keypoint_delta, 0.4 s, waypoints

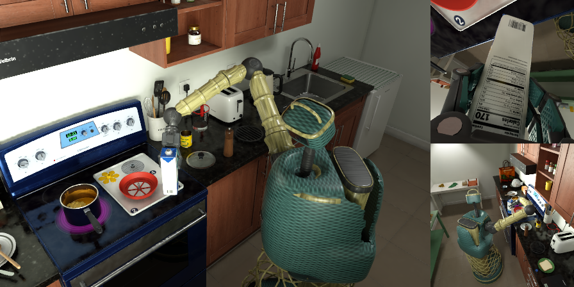R -185 1017 1301, -1 68 -73, 100 0 -1, 66. Base. Camera 1224, 1 57 82, 100 -2 0

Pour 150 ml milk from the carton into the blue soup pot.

R502499501503499499494499499 B538503584
